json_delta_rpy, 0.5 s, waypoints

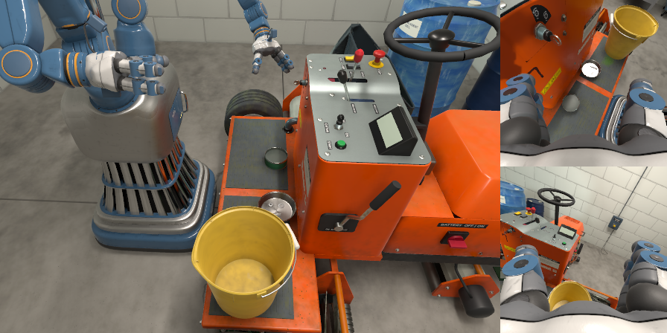R 297 -448 763, 98 19 -7, 20 -94 27, 115, tips 0 -72 116, 15 70 117, -15 70 117. L 526 117 466, 31 -74 -59, -86 -49 17, 115, tips 0 72 116, 15 -71 117, -15 -71 117. Camera 496 -995 1073, -3 70 -71, 100 5 0

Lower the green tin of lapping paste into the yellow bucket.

{"right": {"position": {"x": -0.1, "y": -0.1, "z": 0.0}}, "left": {"position": {"x": 6.4, "y": -9.7, "z": -156.4}, "rotation": {"roll": 26.0, "pitch": 9.9, "yaw": 22.7}}}
